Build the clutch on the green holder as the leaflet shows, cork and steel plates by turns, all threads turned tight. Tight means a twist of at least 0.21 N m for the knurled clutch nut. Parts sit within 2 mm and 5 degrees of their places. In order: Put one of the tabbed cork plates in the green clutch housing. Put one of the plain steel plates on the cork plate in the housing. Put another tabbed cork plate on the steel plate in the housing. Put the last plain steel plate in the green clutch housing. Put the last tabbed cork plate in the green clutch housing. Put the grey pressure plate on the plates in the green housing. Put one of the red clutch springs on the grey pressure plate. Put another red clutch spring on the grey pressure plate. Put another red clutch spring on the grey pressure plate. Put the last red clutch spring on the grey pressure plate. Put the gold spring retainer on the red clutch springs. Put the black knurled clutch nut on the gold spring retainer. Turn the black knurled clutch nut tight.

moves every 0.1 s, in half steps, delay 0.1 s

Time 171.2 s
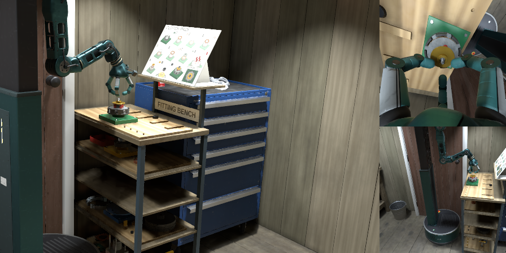C514 R422602811500600500413500450036t500474636i523513636m477513636e365563754

hold
Rt500498503i502501503m498501503
Rt500486511i512507511m488507511
Rt500470516i530517517m470517517
Rt500455513i540523513m460523513
Rt500462506i536521505m464521505
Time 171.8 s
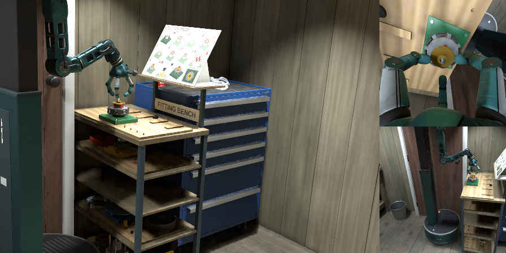C514 R422602811500600500413500450066t500459648i536521648m464521648e365563754

Rt500477500
Rt500487498i510506498m490506498
hold
hold
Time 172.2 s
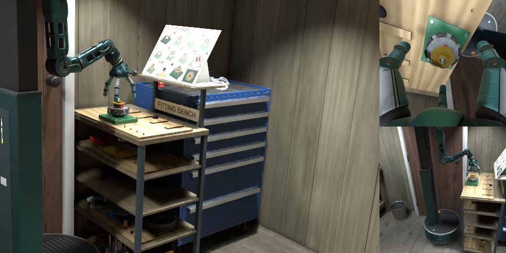C514 R422602811500600500413500450147t500419653i572541653m428541653e365563754

hold
R527512503500514500500t500501500i499500500m501500500
R553524507499530498500
R579534508497542500500
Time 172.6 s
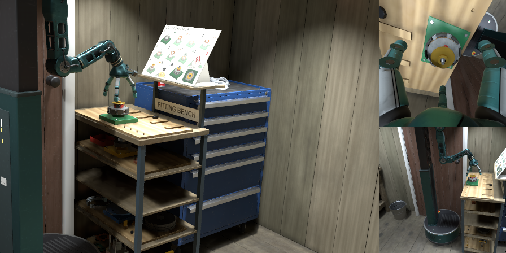C514 R424603811500600500412500453148t500416652i573542653m427542653e366563755

R591540511496548498500
R600544511497552497500
R598544513497552497500
R596542512497552497500
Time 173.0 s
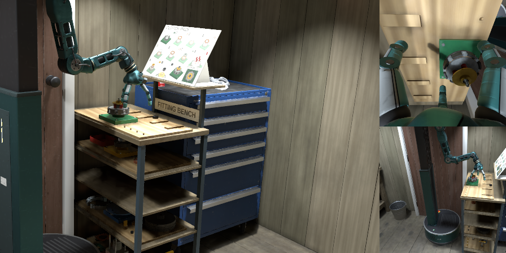C514 R442611813500600498401499484148t500417652i572542653m428542653e377561766

R593540509497550497500
R582536509499544496500
R570530508499538496500
R553522507497530497500
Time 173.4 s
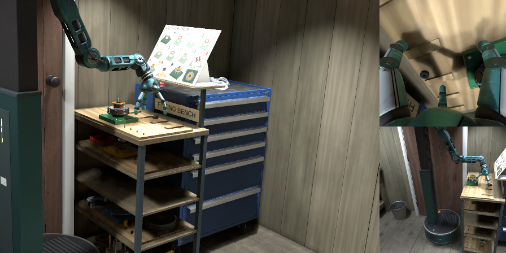C514 R460620815500600496402500519148t500417652i572542653m428542653e393554778

R539516506497520497500
R521508503499512498500
R508504501
hold
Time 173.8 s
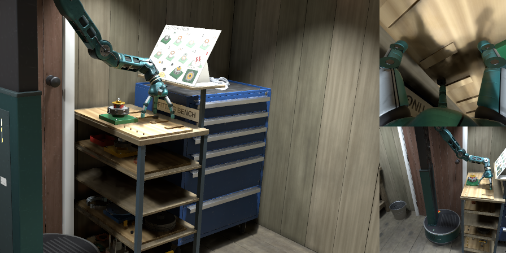C514 R469623816500600495406502534148t500417652i572542653m428542653e404546786

R500500500
hold
hold
R502504496
R504510489
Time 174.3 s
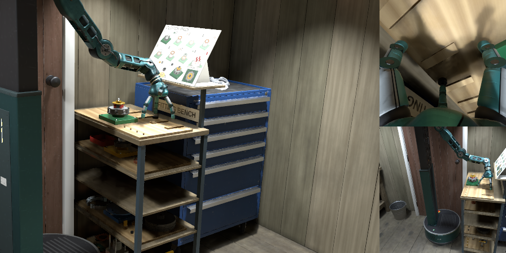C514 R469623816500600495406502535148t500417652i572542653m428542653e404545786

R502516490
R502516496
R500510500
R500506500
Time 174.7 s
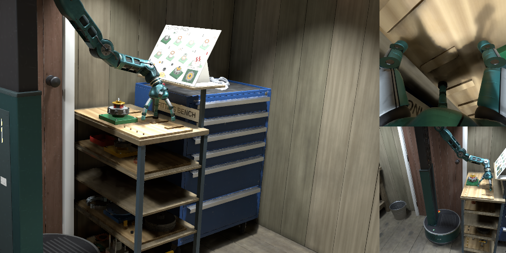C514 R470626815500600495406502535148t500417652i572542653m428542652e405545786

hold
R499506498
R495506488499502498500
R492504478
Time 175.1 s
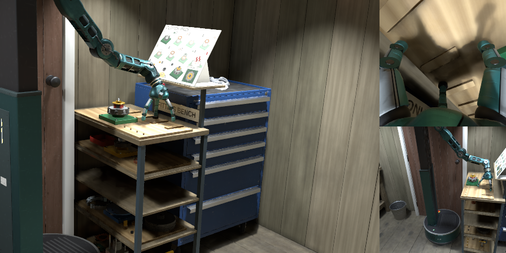C514 R470626815500600496406502535148t500417652i572542653m427542652e405545785

R488504471
R488502468m503498501
R487502466m504498502
R488502468m505497502
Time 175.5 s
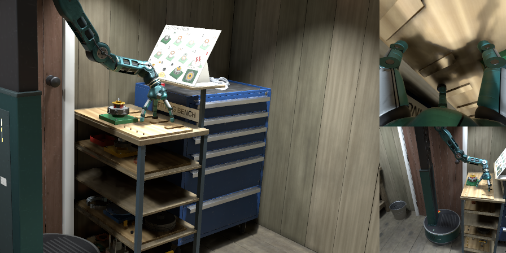C514 R469627810501600496407502536148t500417652i572542653m425543651e401549781

R488502471
R489502472m505497502
R491504481m505497502
R495504488
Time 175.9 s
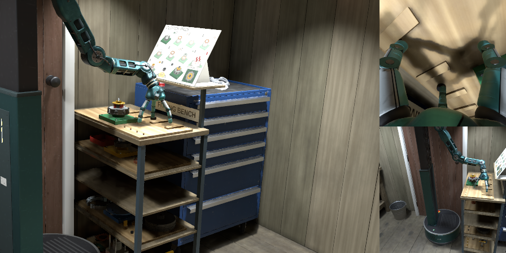C514 R467626805501600496407502536148t500417652i572542653m426542652e397553776

Rm505497502
R499502496
R499496498m505497502
R497490497m506497502
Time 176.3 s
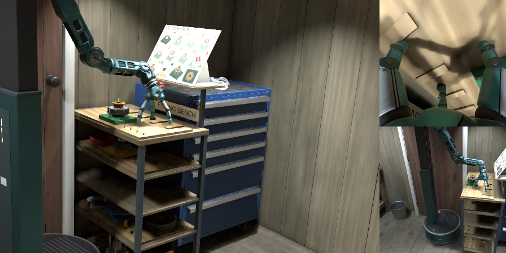C514 R466626803501600496407502536148t500417652i572542653m427542652e396553775

R499490498m504498502
Rm499501500
Rm497502499
Rm497502499
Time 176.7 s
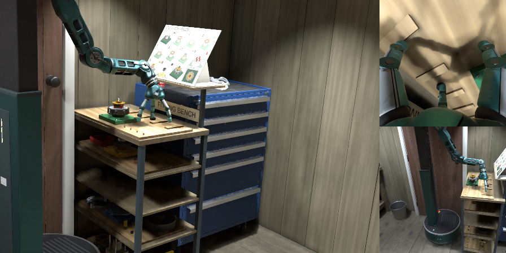C514 R466625803501600495407503536147t500417652i572542653m432539654e396554775

R498500501500498500500t500503500i498499500m500500499
R500496506503496500500t500509500i493496500m506497499
R499492511507492502500t500512500i490494499m509495499
R497492518507488502500t500511500i491495500m509495500
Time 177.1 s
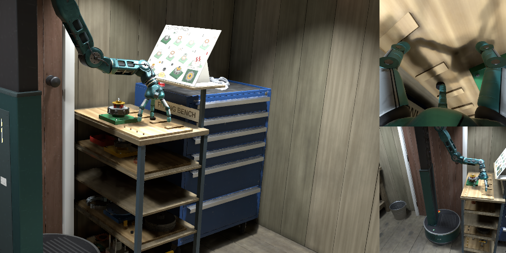C514 R466624804501600496406502534137t500423653i567539653m433538653e396554775

R495494525506486500500t500507500i491495500m510494500
R493498535503480500500t500505500i490494500m510494500
R493500541501476502500t500504500i490494500m510494500
R494502545501474502500t500506500i490494500m510494500
